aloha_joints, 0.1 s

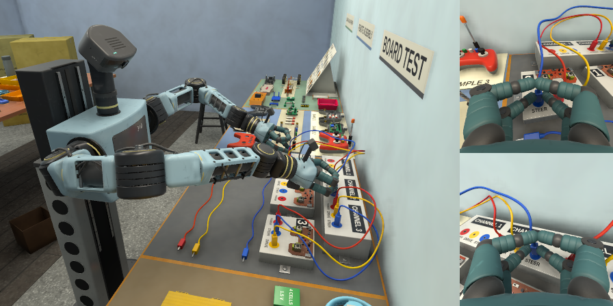R joints 109 25 -114 84 -143 32 -5, 715 -30 104, 88 33 -35, 33 -94 -5, 0, tips 19 -4 109, 19 8 109, -19 7 127, -19 -16 131. L joints 113 77 -117 127 -155 38 -13, 580 254 74, 92 -18 -35, -18 -98 4, 0, tips 19 4 109, 19 -8 109, -19 -7 127, -19 16 131. Torso joints 482. Base. Camera 612 -814 539, -21 88 -43, 97 22 -1
[1.964, 1.351, -2.050, 2.210, -2.702, 0.665, -0.230, 0.00, 0.019, 0.004, 0.109, 0.019, -0.008, 0.109, -0.019, -0.007, 0.127, -0.019, 0.016, 0.131, 1.899, 0.428, -1.991, 1.459, -2.499, 0.558, -0.080, 0.00, 0.019, -0.004, 0.109, 0.019, 0.008, 0.109, -0.019, 0.007, 0.127, -0.019, -0.016, 0.131, 0.482, 0.000, 0.000, 0.000]

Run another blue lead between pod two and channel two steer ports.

[1.963, 1.350, -2.050, 2.208, -2.703, 0.665, -0.230, 0.00, 0.019, 0.003, 0.108, 0.019, -0.005, 0.108, -0.019, 0.007, 0.120, -0.019, 0.002, 0.125, 1.899, 0.427, -1.992, 1.457, -2.499, 0.557, -0.080, 0.00, 0.019, -0.003, 0.108, 0.019, 0.005, 0.107, -0.019, -0.006, 0.120, -0.019, -0.002, 0.125, 0.482, 0.000, 0.000, 0.000]
